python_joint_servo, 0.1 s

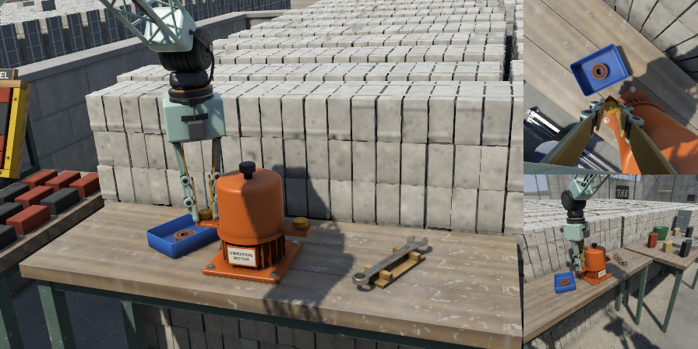R joints -3 58 67 0 55 152, 1015 48 915, 0 0 -100, 51 -86 0, 28. Torso joints 149. Camera -12 -505 1402, 87 35 -34, 35 -93 -7
arm.servo_j([-0.049, 1.009, 1.168, -0.002, 0.965, 2.658])
arm.gripper.move(0.028)
torso.move(0.149)

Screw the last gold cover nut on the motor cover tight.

arm.servo_j([-0.049, 1.008, 1.167, -0.002, 0.967, 2.677])
arm.gripper.move(0.038)
